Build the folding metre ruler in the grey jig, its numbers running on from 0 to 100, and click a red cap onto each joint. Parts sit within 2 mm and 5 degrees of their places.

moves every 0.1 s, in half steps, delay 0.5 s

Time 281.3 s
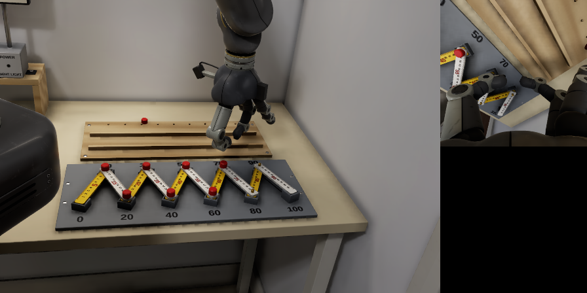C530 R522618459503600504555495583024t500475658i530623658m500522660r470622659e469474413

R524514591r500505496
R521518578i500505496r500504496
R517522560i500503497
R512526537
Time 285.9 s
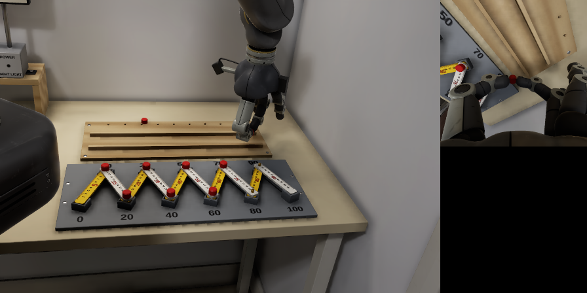C530 R533618464503600506545494589012t500480658i530611668m500515660r470611667e475482416

R497508413498490501500
R498510427498492501500
R499514450498494501500
R499516470
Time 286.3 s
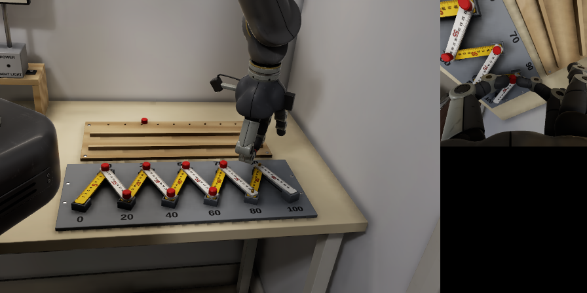C530 R532618443503600505538494592012t500480658i530611668m500515660r470611667e479473406

R499514486500498500500
R499508496
R502504499
hold
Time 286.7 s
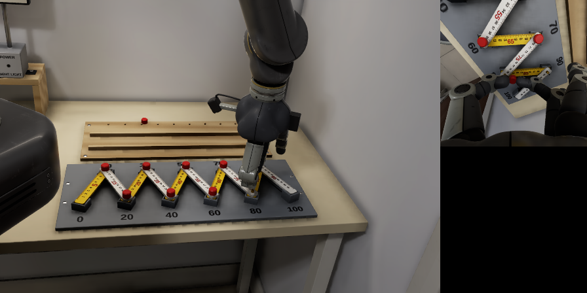C530 R532620425502600505532495595012t500480658i530611668m500515660r470611667e484467397

hold
hold
R499502498t500503499m500496499
R499506498t500505498i500497502m500493497r500497502
